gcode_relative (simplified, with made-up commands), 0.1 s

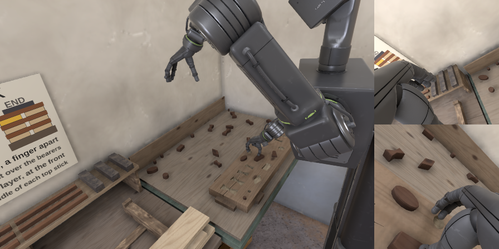R 297 -343 85, 5 -1 -100, 93 -36 5, 46, tips 11 12 105, 20 70 105, 6 70 105, -8 34 55, -18 33 50. L 482 8 609, 0 0 -100, -100 0 0, 81, tips 13 10 103, 18 -89 104, 3 -90 105, -11 -90 102, -24 -88 86. Base. Camera 124 682 837, 42 -77 -47, -90 -42 -11

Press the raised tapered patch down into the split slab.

T1 G91 G1 X0.6 Y-0.6 Z-0.3 A0.0 B0.0 C0.0 S62.7
